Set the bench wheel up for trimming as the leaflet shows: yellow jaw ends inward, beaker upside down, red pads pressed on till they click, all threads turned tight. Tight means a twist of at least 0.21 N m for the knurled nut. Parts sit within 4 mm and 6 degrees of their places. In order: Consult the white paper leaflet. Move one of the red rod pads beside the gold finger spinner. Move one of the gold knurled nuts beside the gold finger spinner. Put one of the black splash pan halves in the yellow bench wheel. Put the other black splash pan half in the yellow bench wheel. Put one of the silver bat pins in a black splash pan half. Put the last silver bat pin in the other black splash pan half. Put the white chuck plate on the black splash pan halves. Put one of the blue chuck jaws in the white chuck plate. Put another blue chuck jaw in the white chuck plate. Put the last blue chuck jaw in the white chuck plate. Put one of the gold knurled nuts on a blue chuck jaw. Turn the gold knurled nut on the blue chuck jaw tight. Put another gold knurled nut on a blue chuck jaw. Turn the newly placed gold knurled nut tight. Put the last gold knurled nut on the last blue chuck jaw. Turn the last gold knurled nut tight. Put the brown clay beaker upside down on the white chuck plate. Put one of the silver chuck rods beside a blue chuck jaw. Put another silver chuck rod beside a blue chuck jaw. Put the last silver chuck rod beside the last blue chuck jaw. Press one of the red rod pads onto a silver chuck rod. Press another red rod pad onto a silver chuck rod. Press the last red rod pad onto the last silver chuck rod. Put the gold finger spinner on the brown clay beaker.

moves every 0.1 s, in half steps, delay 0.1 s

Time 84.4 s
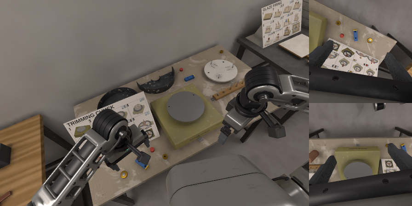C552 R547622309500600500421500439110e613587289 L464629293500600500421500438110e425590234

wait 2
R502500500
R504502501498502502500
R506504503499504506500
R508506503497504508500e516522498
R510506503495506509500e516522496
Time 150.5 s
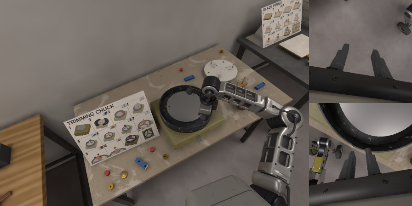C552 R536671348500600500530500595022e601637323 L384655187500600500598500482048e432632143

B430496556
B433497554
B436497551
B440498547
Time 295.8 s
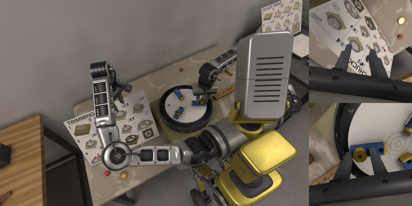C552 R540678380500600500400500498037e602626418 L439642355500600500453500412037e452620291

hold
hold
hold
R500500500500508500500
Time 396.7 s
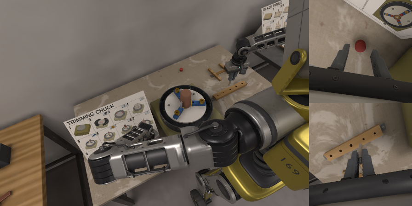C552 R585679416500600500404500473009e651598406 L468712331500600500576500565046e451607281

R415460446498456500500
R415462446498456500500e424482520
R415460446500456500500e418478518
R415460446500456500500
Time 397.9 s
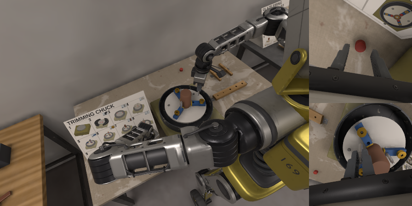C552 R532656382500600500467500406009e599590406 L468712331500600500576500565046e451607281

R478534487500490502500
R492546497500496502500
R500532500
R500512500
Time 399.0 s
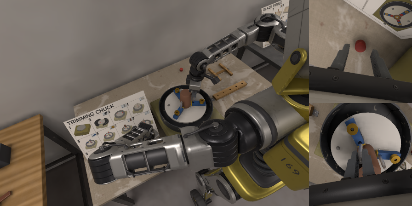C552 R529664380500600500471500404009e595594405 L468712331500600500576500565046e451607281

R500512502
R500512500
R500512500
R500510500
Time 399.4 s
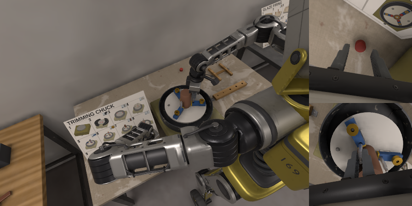C552 R529666381500600500471500404009e595596405 L468712331500600500576500565046e451607281

R500510500
R500512500
R500512500
R500510500
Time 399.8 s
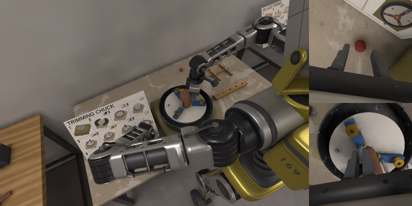C552 R529669381500600500471500404009e595597404 L468712331500600500576500565046e451607281

R500510500
R500512500
R500512500
R500510500e496498499
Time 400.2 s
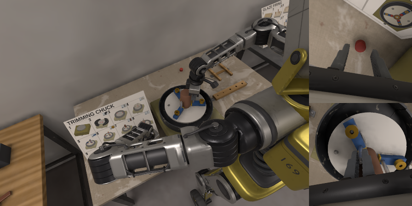C552 R529671381500600500471500404009e595598404 L468712331500600500576500565046e451607281

R500510500
hold
hold
hold
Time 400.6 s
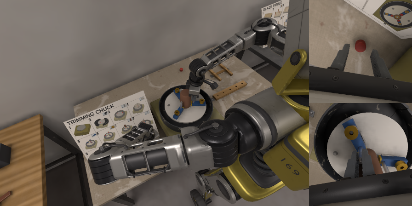C552 R529672381500600500471500404009e595598404 L468712331500600500576500565046e451607281

R500500500
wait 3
R500500500500500500513
hold
hold
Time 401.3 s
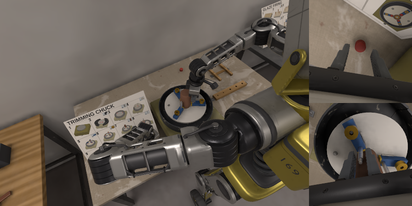C552 R529672381500600500471500404022e595598404 L468712331500600500576500565046e451607281

hold
R500488500 L500508500
R500454500 L500530500
R507430505500504498500 L500542500
R520432516500508498500 L498530498
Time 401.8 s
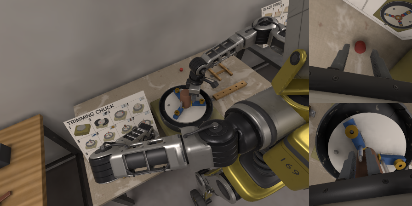C552 R529666381500600500471500404022e596593405 L468716331500600500576500565046e452610284

R540450531500514500500 L500514500498500500460
R563472549500524500500 L500504500500500500460
R578490561500534500500 L502502500500500500472
R585498566500536500500
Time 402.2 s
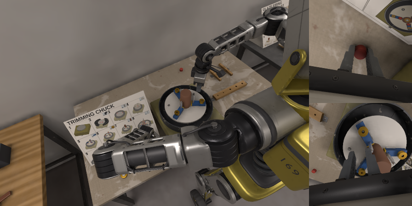C552 R539657389500600500458500409022e610589409 L468719331500600500576500565025e452610285

R587500570500536498500
R589502569500536498500
R589502569500536500500e592494497 L500484500
R587502568500536500500 L500444500
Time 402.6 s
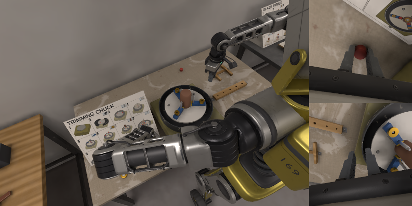C552 R558657403500600500435500424022e631589410 L468719331500600500576500565025e452610284

R589500567500536498500 L498408502
R589500569500536498500 L500394502e501454447
R587504568500534500500 L505398505e503460457
R578512563500532500500 L512406517e503474475
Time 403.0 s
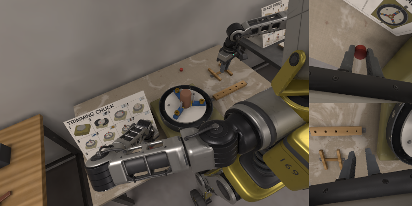C552 R577657418500600500417500444022e649589407 L468700331500600500576500565025e452601274

R563526549500528498500 L524416531500504500500e498482500
R536548530 L538428550500508500500e494490531
R516558512 L548438563498510500500
R504536503502500500500 L555444568498508498500
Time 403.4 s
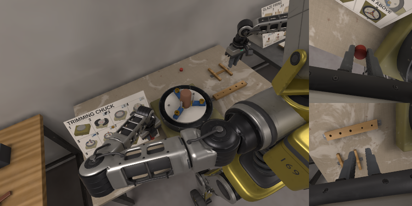C552 R588664427500600499410500457022e654592405 L474683339500600500578500562025e451599278

L557444571500508500500
L557444571500510500500
L557446571500510500500
L555446572500510498500
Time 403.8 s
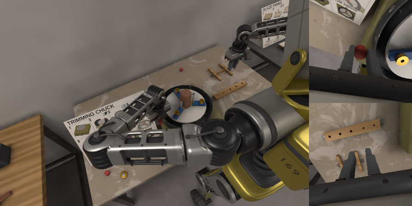C552 R588667427500600500410500457022e654593405 L486671354500600499582501557025e450598296

L557446571500510500500e515480591
L557446571500510500500e521476590
Re498498500 L557444571502510500500e527474585
L555444572502510500500
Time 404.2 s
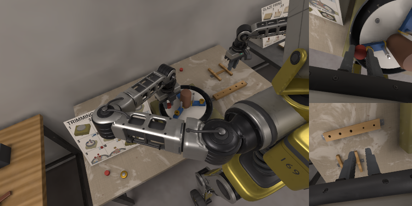C552 R588667427500600500410500457022e654592405 L498659369500600499586500551025e455593315

L555446570500508500500
L555450568500508500500
L550460560500508500500
L538484546500508500500
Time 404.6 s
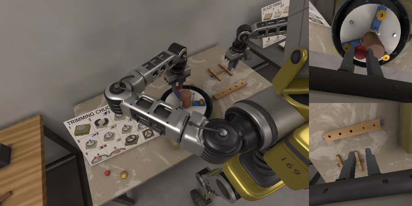C552 R588667427500600500410500457022e654593405 L510648384500600500589501545025e463589331

L524510531
L510536515
L502542504
L500526500502500498500
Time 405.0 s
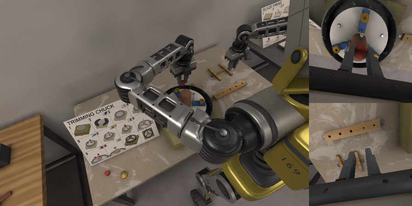C552 R588667427500600500410500457022e654593405 L514651389499600499590501543025e467592336

hold
hold
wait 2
R500502500
hold
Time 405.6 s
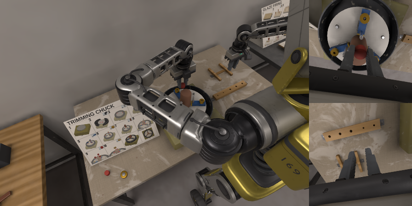C552 R588667427500600500410500457022e654593405 L514653389500600500591500543025e466592335

hold
hold
L492510515500500502500
L487520528
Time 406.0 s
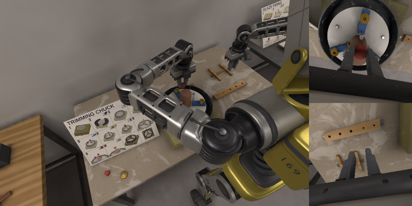C552 R588667427500600500410500457022e654593405 L514654390500600500590500543025e467593336

L493532521
L499538504
L501534494
L505522491
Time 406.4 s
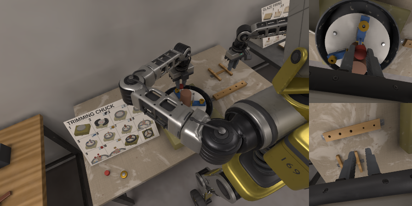C552 R588667427500600500410500457022e654593405 L513661392500600500591500543025e468596337

L503514494
L500510498
L500510500
L500508500
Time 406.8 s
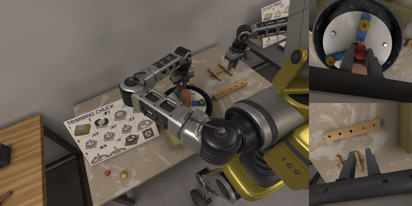C552 R588667427500600500410500457022e654593405 L513663392500600500590500543025e468597337

L500506500
hold
L500500500
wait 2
L500504500
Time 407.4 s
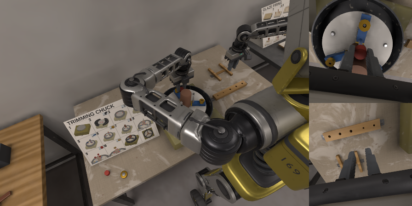C552 R588667427500600500410500457022e654593405 L513664392500600500590500543025e468598337

L500508500
L500510500
L500510500
L500510500
